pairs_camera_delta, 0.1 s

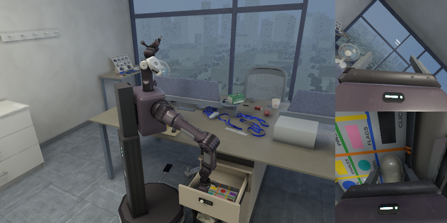R 251 594 1579, 2 94 33, -51 29 -81, 67. L -92 -564 1865, 19 -64 74, 63 -50 -60, 110. Base. Camera 1179, -5 -92 -38

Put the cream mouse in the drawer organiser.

R: position x=+0 y=-18 z=-6 rotation rx=-0.3 ry=+0.0 rz=+0.1 grip=+1 | L: position x=+0 y=+0 z=+0 | base forward=+0 left=+0 turn_left=+0.0
